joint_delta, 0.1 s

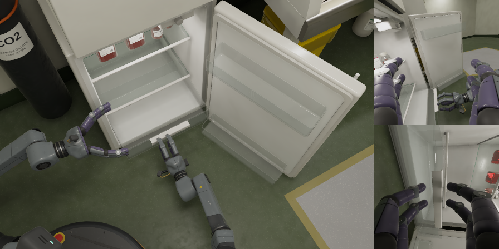R joints 44 50 -78 79 -137 -23 -161, 728 -98 187, 76 64 -13, 9 9 99, 46, tips 22 -33 176, 22 32 176, -22 32 176, -22 -32 176. L joints 20 59 -18 132 -108 27 -104, 568 10 598, 65 -76 -7, -75 -62 -22, 151, tips 22 88 176, 22 -88 176, -22 -88 176, -22 88 176. Torso joints 21. Camera 95 -402 1839, 41 13 -90, 28 -96 -1

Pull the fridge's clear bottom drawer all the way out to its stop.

R489536504535507496495505t500499500i500502500m500503500r500497500 L500500500500501500499500
